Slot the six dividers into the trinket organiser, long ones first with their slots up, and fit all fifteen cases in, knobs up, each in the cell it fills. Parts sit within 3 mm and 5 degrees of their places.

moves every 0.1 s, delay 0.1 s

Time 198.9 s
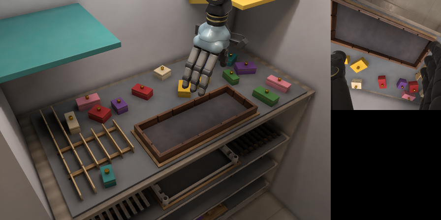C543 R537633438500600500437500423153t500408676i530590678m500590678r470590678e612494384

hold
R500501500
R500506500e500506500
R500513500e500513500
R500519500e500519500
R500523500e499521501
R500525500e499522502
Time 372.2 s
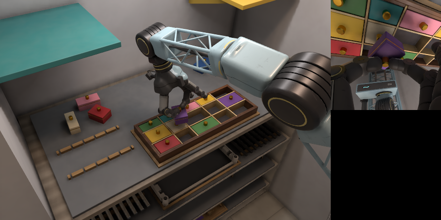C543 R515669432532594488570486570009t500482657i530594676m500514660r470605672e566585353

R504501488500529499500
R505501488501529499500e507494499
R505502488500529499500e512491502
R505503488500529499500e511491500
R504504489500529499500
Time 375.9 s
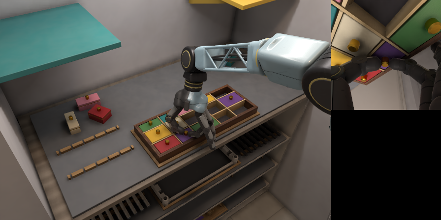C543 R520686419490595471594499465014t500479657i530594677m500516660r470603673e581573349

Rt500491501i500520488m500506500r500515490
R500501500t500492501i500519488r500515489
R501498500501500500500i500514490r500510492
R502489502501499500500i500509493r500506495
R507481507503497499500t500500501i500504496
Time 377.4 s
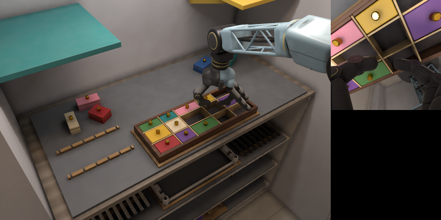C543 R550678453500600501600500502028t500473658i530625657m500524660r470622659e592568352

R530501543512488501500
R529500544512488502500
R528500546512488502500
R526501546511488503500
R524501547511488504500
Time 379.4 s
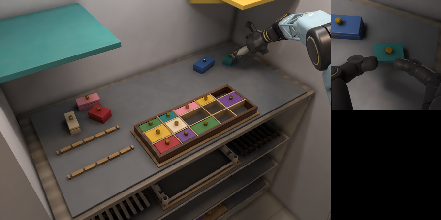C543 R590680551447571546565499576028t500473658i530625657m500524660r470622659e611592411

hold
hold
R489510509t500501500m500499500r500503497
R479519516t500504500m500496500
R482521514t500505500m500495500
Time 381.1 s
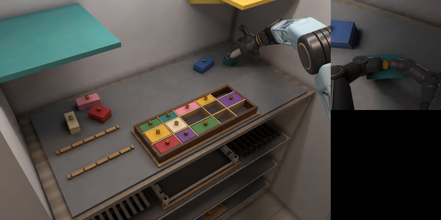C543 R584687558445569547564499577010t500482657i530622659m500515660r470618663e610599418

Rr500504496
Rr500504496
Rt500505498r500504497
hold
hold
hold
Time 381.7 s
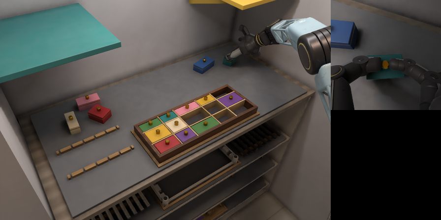C543 R584687558445569547564499577009t500482656i530626656m500514659r470619662e610599418

hold
R502496494
R504491486
R508489471
R512493458e503469470
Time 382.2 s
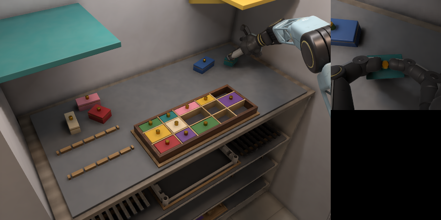C543 R585685554445569547564499577009t500482657i530626656m500514659r470620661e610597415

R514496451e504467466
R514498450
R514499449
R514500448
R514500448
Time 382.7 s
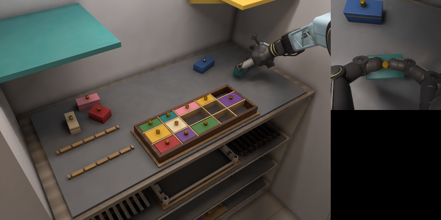C543 R592684528445568548565498576009t500482657i530626656m500514659r470621661e614580398

R515499449
R514499449
R514500449
R514501449
R514502451
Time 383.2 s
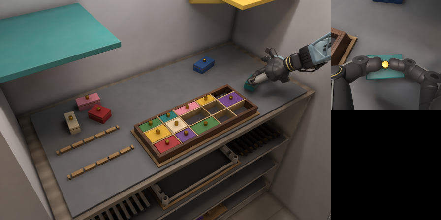C543 R599684500445568548565498576009t500482657i530626656m500514659r470621661e623566379

R512505459e510488475
R509509469
R504509484
R502507495
hold
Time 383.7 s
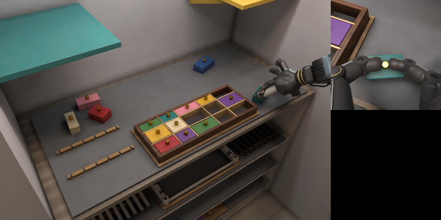C543 R604687484445569547564499577009t500482657i530626656m500514659r470621661e628561367

R500501500
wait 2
R500502500t500503499m500493497r500502498
R500503500t500500499m500499500r500501500
Rt500499500m500501500r500500501
hold
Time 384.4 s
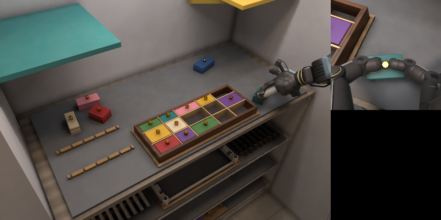C543 R604687484445569547564499577011t500481656i530626656m500515660r470620661e628561368

Rt500499500m500501500
Rt500498500m500501500
Rt500494501m500506500r500501499
Rt500490502i500499500m500510501r500504497
Rt500489503i500499501m500511501r500505496
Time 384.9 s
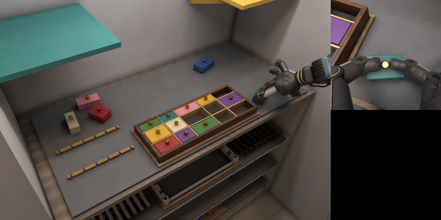C543 R604687484445569547564499577016t500479655i530626656m500518659r470619662e628561368

Rt500489504m500510502r500505495
R500499500t500491504r500503497
R500491500r500503497
R499485500499500498500m500500501
R500483500495501493500t500502501m500497500
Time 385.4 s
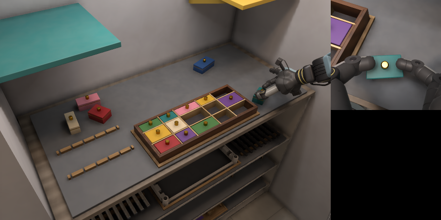C543 R604685484445569547564499577038t500468659i530625657m500529660r470621660e629560367

R500486501491502489500t500506499m500496499r500505496
R500490502489503487500
R501494502489504487500r500503497
R501496501488503486500m500499500
R500497500486503484500
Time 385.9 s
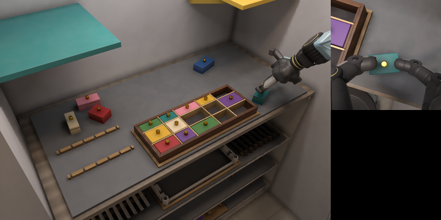C543 R605680484462586535568499574029t500473658i530625657m500525660r470625657e626559362

R499498499484504482500
R498501499483505482500
R498502500484504482500
R498503501487503486500
R498503500490502490500
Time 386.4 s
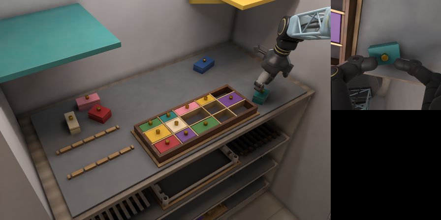C543 R605680483492599511572498569028t500473658i530625657m500524660r470625656e609565368

R500502500494501495500
R499501500498500498500
hold
R500500500
hold
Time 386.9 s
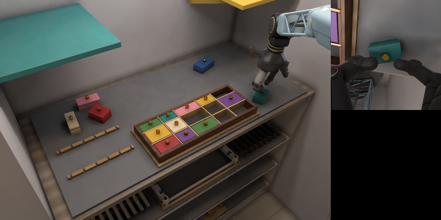C543 R605680483499600504573498568028t500473658i530625657m500524660r470625656e602570372

hold
R501510500t500502500m500497500
R502519500t500504500m500495500e493506506
R502520500
R500514499t500504500m500495500
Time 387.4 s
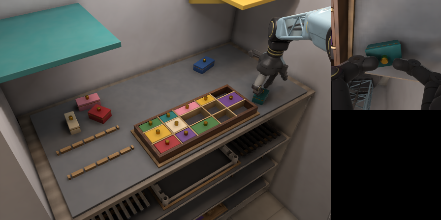C543 R605686483499600504573498568023t500475658i530625657m500521660r470625656e601571374

R500508499t500504500m500495500
R500503500m500495500
Rt500503500m500495500
Rt500503500m500495500
Rt500499500m500499500
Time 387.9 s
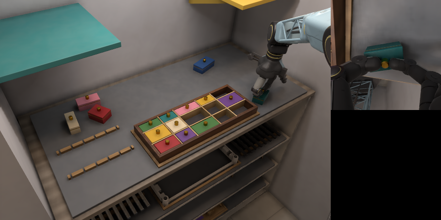C543 R605688483499600504573498568012t500480658i530625657m500515660r470625656e600572375

Rt500503498i500497503m500494496r500496503
Rt500507496i500493506m500487492r500493506
Rt500510495i500493506m500483490r500493506
R500499499i500492506r500492506
R500489498t500511496i500492506m500483491r500492506
R499478496i500492506r500492506
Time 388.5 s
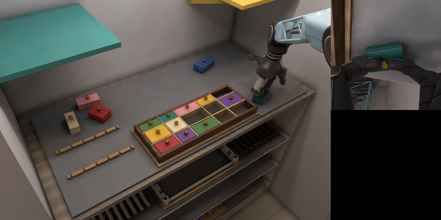C543 R605688483499600504573498568009t500481656i530618663m500513659r470617663e600572375

R498469484t500511495i500492505r500492505
R495467470i500492505r500492505
R492472457i500493505m500482490r500492505
R489482452500501500500i500492505r500492505
R484491452500503500500i500495503r500492504
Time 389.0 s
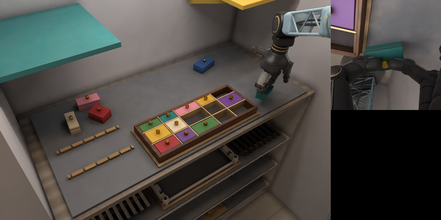C543 R603674471499600505573498568009t500481657i530606671m500513659r470605671e608563360

R479495453501505501500i500501499r500494503
R470498459502509501500i500501499r500496502e532488471
R461499466504511501500i500499500r500496502e526492479
R452500476505512501500
R448501485505513501500i500497501
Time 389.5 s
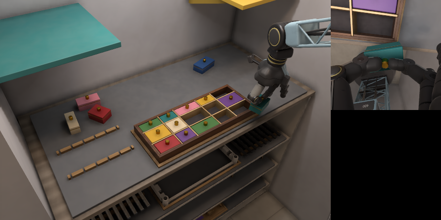C543 R589671449498600509581496558009t500481657i530602673m500513659r470597676e625556342

R446501493504513501500i500496502e483503500
R447502498504512501500
R458505501504510502500i500496502
R469509501504508501500
R485507501
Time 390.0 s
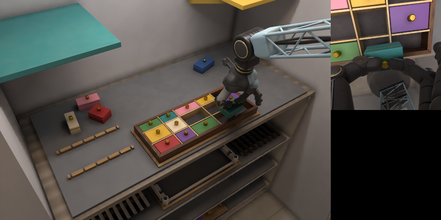C543 R562673445500598518592493538009t500481657i530597676m500513660r470595676e616557341

R495503501501501501500
hold
hold
R501504498
R501508497501501500500
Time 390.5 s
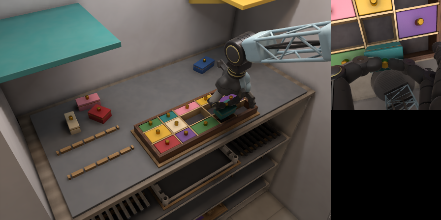C543 R558675445500598520594493534009t500481657i530595676m500513660r470595677e612558341

R501507496e503499501
R500504496500500499500e504499503
R500505499496500500500e496502508
R499510502492500500500e486506513
R499515505490500500500
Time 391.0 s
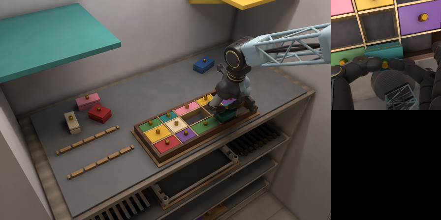C543 R559678444501598519594493533009t500481657i530595676m500513660r470595677e612558343

R501517506490500500500
R500515504493500500500
R500511502496500500500
R500505500
hold
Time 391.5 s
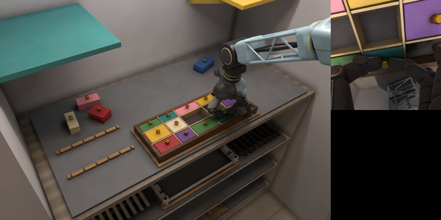C543 R558686446501600505594498534009t500481657i530595676m500513660r470595677e603563351

hold
hold
R500501500t500505498m500490495
Rt500501500m500499500
R500501500t500499500m500501500
hold
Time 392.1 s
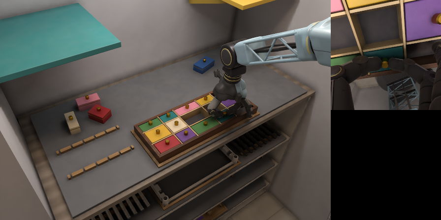C543 R558686446501600505594498534010t500481657i530595676m500514660r470595677e603563351

Rt500499499m500500499
Rt500499499m500500499
Rt500495500i500502499m500504499r500502499
Rt500491500i500515492m500510499r500516492
Ri500517490m500510500r500520488
Rt500496501i500516490m500506501r500520487
Rt500500501i500514490m500501501r500512491
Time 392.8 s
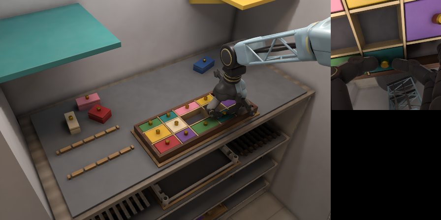C543 R558686446501600505594498534027t500473657i530607671m500523659r470609670e603563351

R500496500i500513490r500510492
R500487500501498500500
R493478500502494501500t500501500i500505495r500505496
R477475500504489502500t500501500r500505496
R463480501505485503500i500502499r500505496
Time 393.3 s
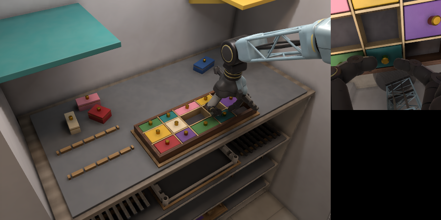C543 R557681446500600506593498538028t500473658i530623658m500524660r470619662e606562349

R454489502506483503500r500504496
R451496503506483504500
R448500502505483505500r500502498
R449501502505483505500
R449501503505483506500
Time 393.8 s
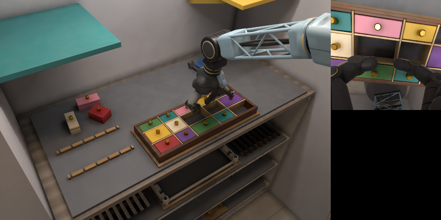C543 R533676447491599515577498564028t500473658i530625657m500524660r470624657e601563349

R449500503505483506500
R450500503505483507500
R449501503504482507500
R449501504503482507500
R449501505503483508500
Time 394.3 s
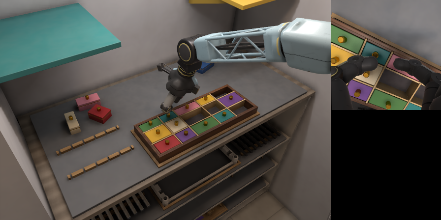C543 R505676448476596517553498585028t500473658i530625657m500524660r470625657e592568355

R450500504503483508500
R450500504502483508500
R449501504502483508500
R449501505501483509500
R449500505501483509500
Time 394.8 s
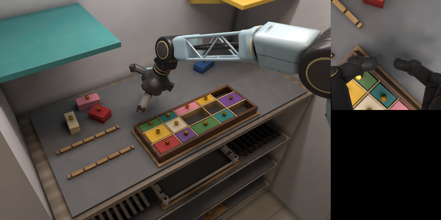C543 R478676450461591511523498597028t500473658i530625657m500524660r470625657e584577366

R450501506500483509500
R449501505500482508500
R449502505499483508500
R451504505499484508500
R457507505498485508500
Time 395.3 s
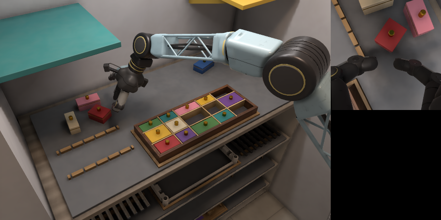C543 R450676452448585497491498600028t500473658i530625657m500524660r470625657e573593382

R468510504498488507500
R479511504499492505500
R490506502499496503500
hold
hold
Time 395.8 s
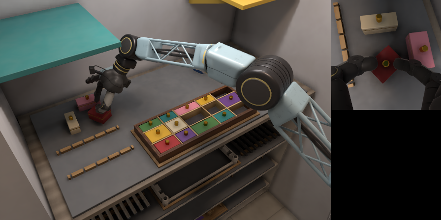C543 R434680454443580484472499596028t500473658i530625657m500524660r470625657e565610394

hold
R499509501t500502500m500497500
R498517502501500501500t500505500m500495500
R499519501m500495500
R500513500t500504500m500495500
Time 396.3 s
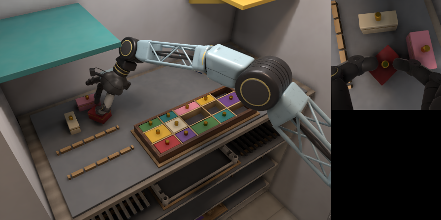C543 R434684454442580484472498596024t500475658i530625657m500522660r470625657e564611395

R500506500t500503500m500495500
Rt500503500m500495500
Rt500503500m500495500
Rt500504500m500499500
Rt500500499m500497498r500499501
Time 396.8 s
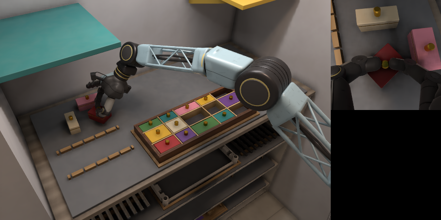C543 R434687454441580485472498596012t500480658i530625657m500515661r470625657e564612395

Rt500504497i500495504m500490494r500494505
Rt500508495i500493506m500483490r500493506
Rt500510495i500493506m500482490r500493506
Ri500505495r500506495
hold
hold
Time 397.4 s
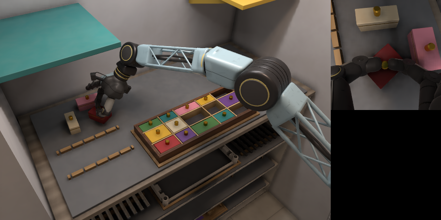C543 R434687454442580485472498596009t500481656i530621660m500513659r470622659e564612395

Ri500502498
Ri500500501r500502498
hold
hold
hold
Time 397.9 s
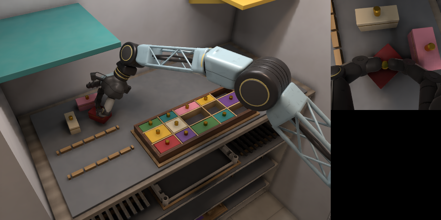C543 R434687454442580485472498596009t500481656i530626656m500513659r470627655e564612395

hold
hold
R501489500500498500500
R504477501499496500500
R514465502499493500500
R526462502499489500500
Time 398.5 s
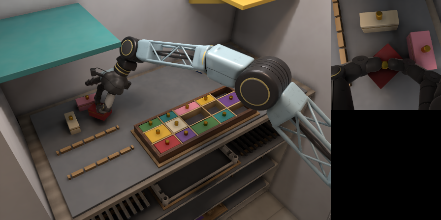C543 R435681454442580482468499595009t500481656i530625657m500513659r470627655e565612396

R539468502498487500500
R548479503498486499500
R553489503498486499500
R554494503497486499500e525484507
R555497503497486498500e523487507
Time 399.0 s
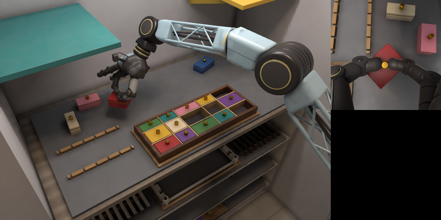C543 R458669455449579467447501585009t500481656i530625657m500513659r470627655e577603400

R554500502498486498500e523489508
R554500502498486498500
R555500502498486498500
R555500503498486498500
R555499503498486498500
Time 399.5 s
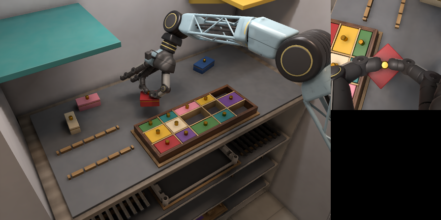C543 R488669456460579454428504569009t500481656i530625657m500513659r470627655e590595403

R553499502498486498500
R554500502498486498500
R554500502498486497500
R554501502499486497500
R554500502499486498500
